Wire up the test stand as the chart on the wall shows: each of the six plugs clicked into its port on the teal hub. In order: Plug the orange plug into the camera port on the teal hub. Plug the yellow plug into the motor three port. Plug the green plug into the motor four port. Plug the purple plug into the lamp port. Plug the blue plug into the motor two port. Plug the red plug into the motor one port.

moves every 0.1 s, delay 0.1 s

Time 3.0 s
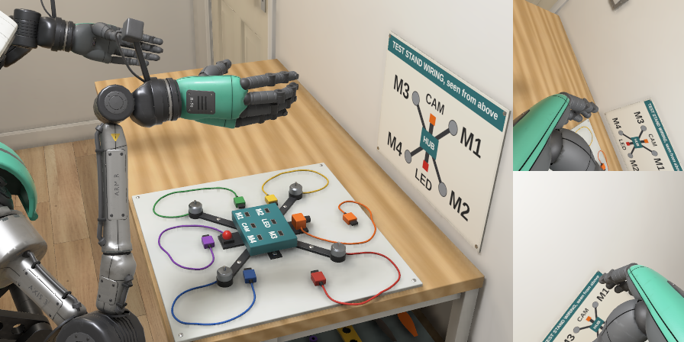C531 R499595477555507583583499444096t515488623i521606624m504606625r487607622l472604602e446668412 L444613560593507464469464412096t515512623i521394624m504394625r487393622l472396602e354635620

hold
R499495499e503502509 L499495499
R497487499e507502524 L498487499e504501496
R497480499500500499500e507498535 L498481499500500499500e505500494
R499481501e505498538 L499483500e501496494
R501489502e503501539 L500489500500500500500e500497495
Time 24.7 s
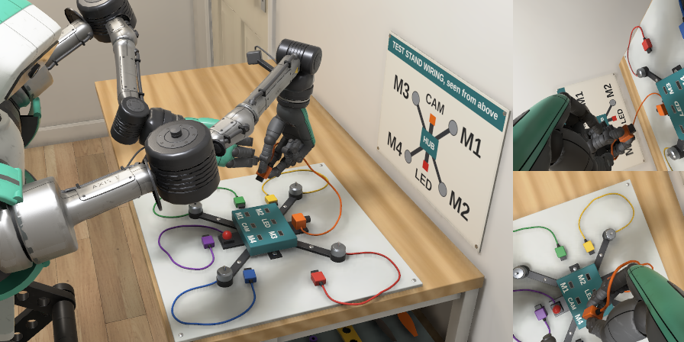C531 R504658514450574455547567558008t514534624i524556626m507558625r490543556l478542551e473618452 L493646510553549569419504559016t514475624i515431625m506456572r490459565l478461559e425601571

L487490539488484502500m500500502
L489495541488484502500
R500499501500501499500 L491498543489484502500
R502499504502503497500 L493501544489484502500
R505501506503505494500 L495503543489485503500
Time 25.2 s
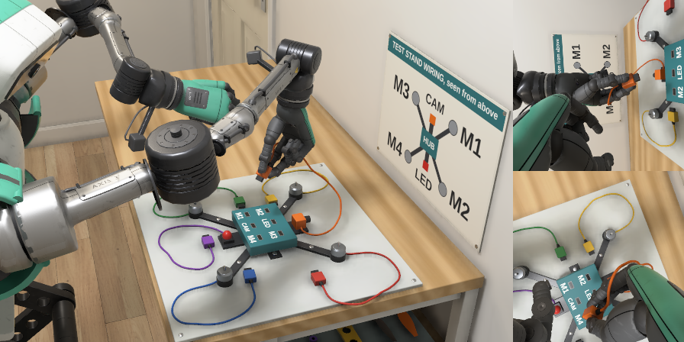C531 R504658515450575456548566558008t514534624i524556626m507558625r490543556l478542551e473618451 L485642535528568568405511529016t514475624i515431625m506457574r490460566l478461560e408605586

R504505504504506491500 L498505543489485503500
R500510502505508488500 L502506543489484502500
R496513497506509487500 L506508543489484502500
R492514492507509488500e512500463 L508510542489485502500
R490514491507509488500e508498462 L511513541489485502500
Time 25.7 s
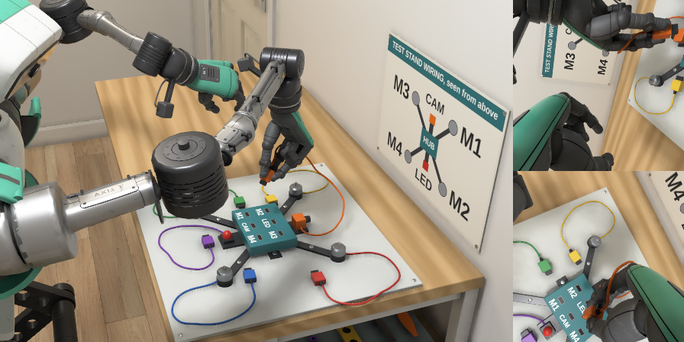C531 R505663516461587469568549554008t514534624i524556626m507558625r490543556l478542551e479619436 L485646558506583556400509498016t514475624i515431625m506457574r490460566l478461560e398612593

R490514491506509488500 L514514540489485502500
R490514491506509488500 L515513537489485502500
R490515491506509488500 L515513532490487501500
R491515492506509488500 L513510525492489501500
R491514493506509488500 L509508518494491501500
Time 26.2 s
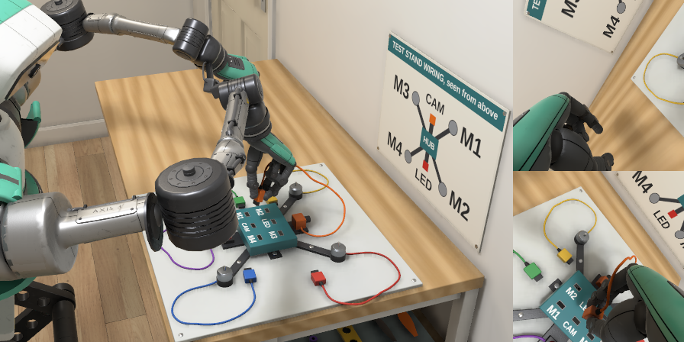C531 R500672512479597485586525545008t514534624i524556626m507558625r490543556l478542551e480619422 L492654577490593537405502470016t514475624i515431625m506457574r490460566l478461560e399616594

R492514493506509488500 L505503510497495500500
R493512494505508489500
R494509496504507491500
R496507498504506493500
R498503499
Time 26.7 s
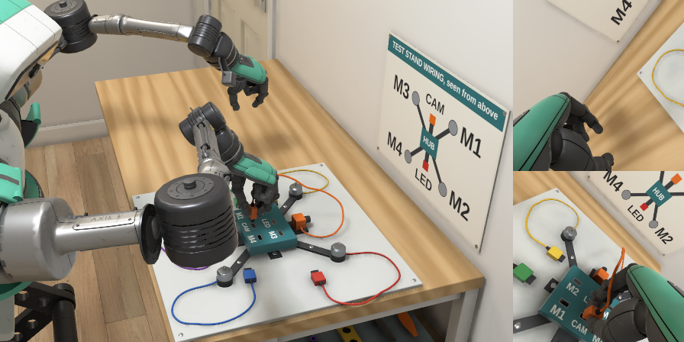C531 R497678509498600496595503532008t514534624i524556626m507558625r490543556l478542551e481620418 L494656581488594532407500464016t514475624i515431625m506457574r490460566l478461560e400616593

hold
hold
hold
R501501499503503498500
R503502497506506497500e500501494
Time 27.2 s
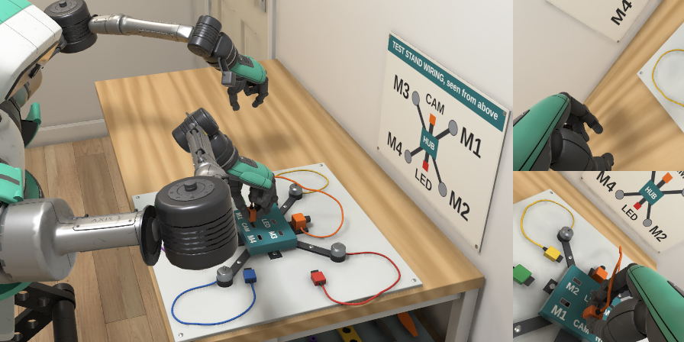C531 R497679509500600498595501530008t514534624i524556626m507558625r490543556l478542551e481621418 L494656581488594532407500464016t514475624i515431625m506457574r490460566l478461560e400616593

R502504497504504498500
R500504499
R500504500
R500504500
R500505500
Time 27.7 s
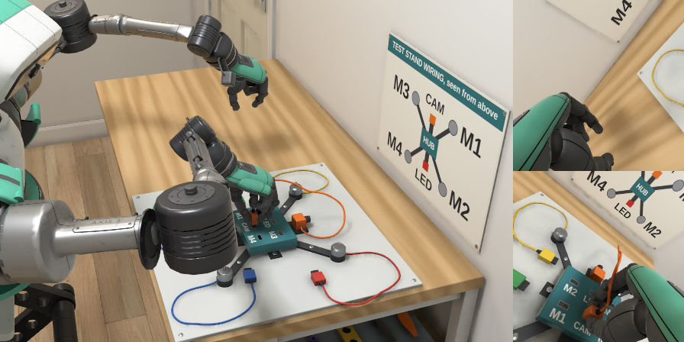C531 R498681509503600503597497525008t514534624i523556626m507557625r490543556l478542551e481621417 L494656581488594532407500464016t514475624i515431625m506457574r490460566l478461560e400616593

R500506500
R500505500500500500500
hold
hold
R500507499t504528488i497484493m498487494
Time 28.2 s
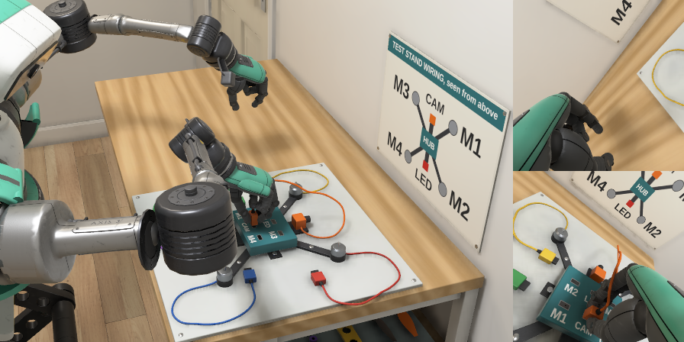C531 R498681509503600503597496525007t514534624i523556626m507557625r490543556l478542551e481622417 L494656580488594532407500464016t514475624i515431625m506457574r490460566l478461560e400616593

R500509499t504530487i497483493m498486493
R500510499
R500512499t505530487
R500513499
R500515500
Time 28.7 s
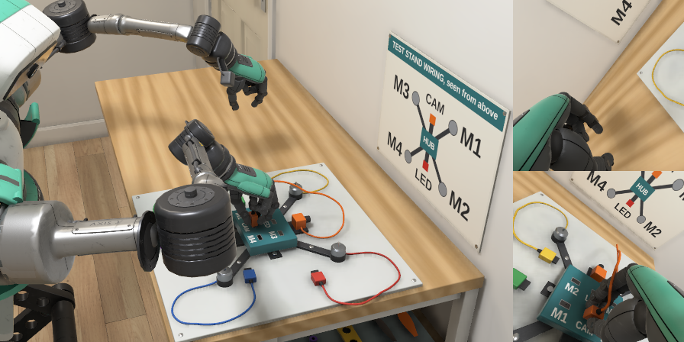C531 R498683509503600503597496525007t514535624i525556626m506557625r490543556l478542551e481623417 L494655580488594532407500464016t514475624i515431625m506457574r490460566l478461560e400616593

hold
R500510500
R500506500 L501501501
R500502500
R500500500
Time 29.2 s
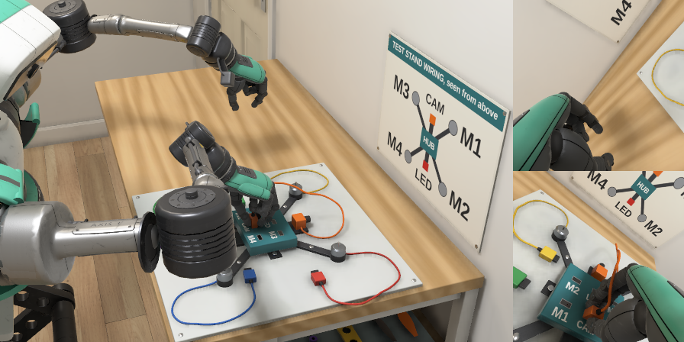C531 R498683509503600503597496525007t514534624i525555626m506557625r490543556l478542551e481623417 L494656580488594532407500464016t514475624i515431625m506457574r490460566l478461560e400616593

R500498500e499494501
Re499494501
hold
hold
hold
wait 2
